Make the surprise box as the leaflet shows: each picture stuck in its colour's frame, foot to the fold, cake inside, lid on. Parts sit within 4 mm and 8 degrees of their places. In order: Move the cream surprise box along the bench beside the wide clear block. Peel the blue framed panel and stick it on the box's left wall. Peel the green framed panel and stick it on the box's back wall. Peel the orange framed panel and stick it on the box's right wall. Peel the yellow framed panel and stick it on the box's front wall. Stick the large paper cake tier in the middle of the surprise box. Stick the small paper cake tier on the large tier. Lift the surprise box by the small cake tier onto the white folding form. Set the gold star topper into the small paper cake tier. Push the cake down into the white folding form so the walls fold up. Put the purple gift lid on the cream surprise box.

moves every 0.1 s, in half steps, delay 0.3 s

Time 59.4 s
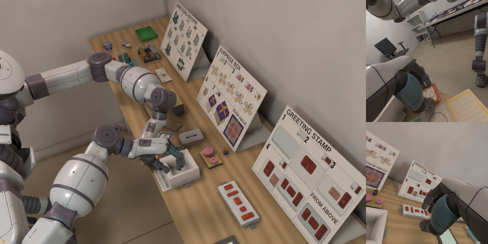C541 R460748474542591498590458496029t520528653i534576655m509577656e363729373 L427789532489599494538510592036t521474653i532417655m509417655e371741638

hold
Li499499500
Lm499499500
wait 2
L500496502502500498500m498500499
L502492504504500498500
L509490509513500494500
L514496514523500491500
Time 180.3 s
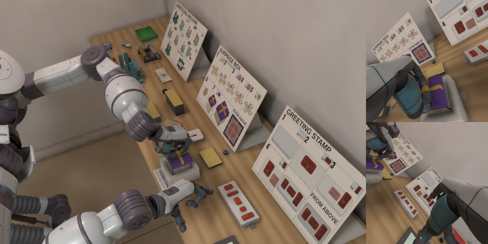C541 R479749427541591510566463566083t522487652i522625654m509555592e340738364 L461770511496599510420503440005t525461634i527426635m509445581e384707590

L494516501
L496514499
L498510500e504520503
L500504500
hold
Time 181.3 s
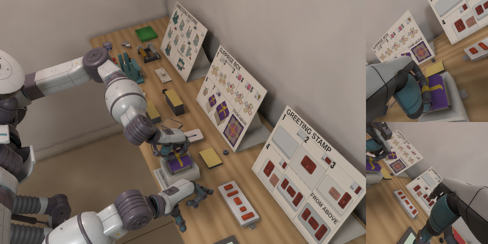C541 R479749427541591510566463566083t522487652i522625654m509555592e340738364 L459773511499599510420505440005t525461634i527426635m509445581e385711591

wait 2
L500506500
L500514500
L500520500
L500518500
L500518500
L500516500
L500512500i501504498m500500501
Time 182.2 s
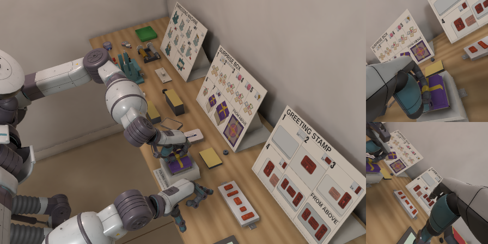C541 R479749427541591510566463566083t522487652i522625654m509555592e340738364 L459776511499599511420505440005t525461634i527426635m509445581e385712591

Lt500496499m500499500
Li501506497m500500499
Lt501495499
Lt501494499i501507497m500500498
hold
hold
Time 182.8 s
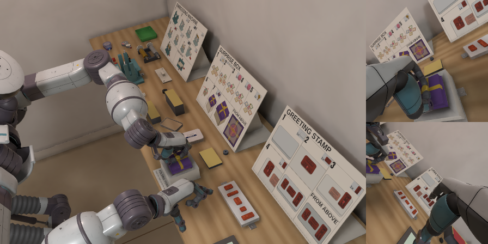C541 R479749427541591510566463566083t522487652i522625654m509555592e340738364 L459777511499599510420505440005t524461632i527427634m509445580e385713591

hold
L500508500t501495499i501505498
L500506500t500498500i500502500
L500504500t500501500i500499500
hold
L500498500t500501500i500499500
L500488500t500502500i500499500
L500472500t500504501i499497500
L500460500t500507501i499491500m500501504
L497462504498500498500t500509501i498488500m500500507e495474507
L489472509498500496500t500509500i498488501m500500507
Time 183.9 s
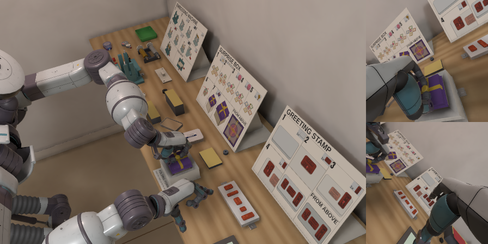C541 R479749427541591510566463566083t522487652i522625654m509555592e340738364 L460776511499599510420505440008t524463632i527425634m509444579e385713591

L476468519494500489500t500506500m500500508
L461460529490500483500t500502500m500500507
L445448545487502474500i500499500m500501506
L431446557484502470500e462474614
L423448562482502466500e455480621
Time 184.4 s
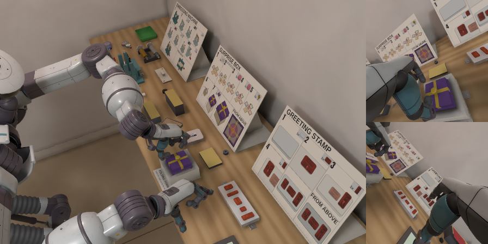C541 R479749427541591510566463566083t522487652i522625654m509555592e340737364 L457767514504600508420508440026t524474633i525410635m509445588e384708595

L423454560480502468500e452488613
L432466553482502472500e454494599
L445476543485500478500
L465486529490500485500
L482492514495500493500
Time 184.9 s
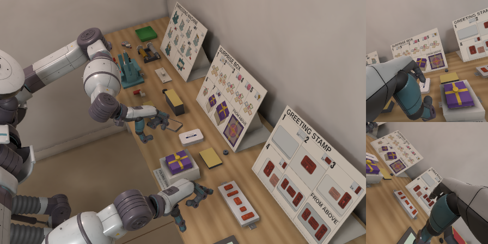C541 R479749427541591510565463566083t522487652i522625654m509555592e340738364 L440754527531595492423520440026t524474633i525410635m509446593e375703623

L495498505
hold
hold
hold
hold
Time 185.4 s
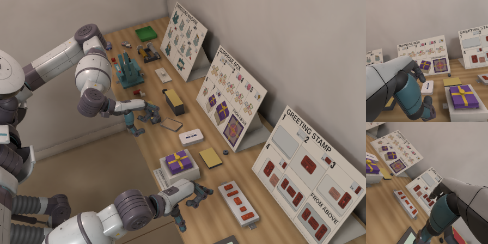C541 R479749427541591510566463566083t522487652i522625654m509555592e340738364 L434751532540591486425524438026t524474633i525410635m509446593e369703635

hold
hold
hold
hold
hold
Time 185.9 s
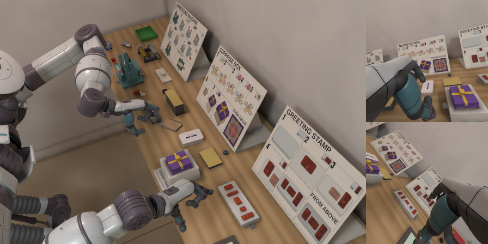C541 R479749427541591510566463566083t522487652i522625654m509555592e340738364 L434751532540591486425524438026t524474633i525410635m509446593e369703634

hold
hold
hold
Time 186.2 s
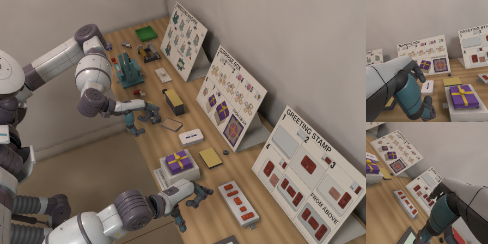C541 R479749427541591510566463566083t522487652i522625654m509555592e340738364 L434751532540591486425524438026t524474633i525410635m509446593e369703634

hold
hold
hold
hold
hold
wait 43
done
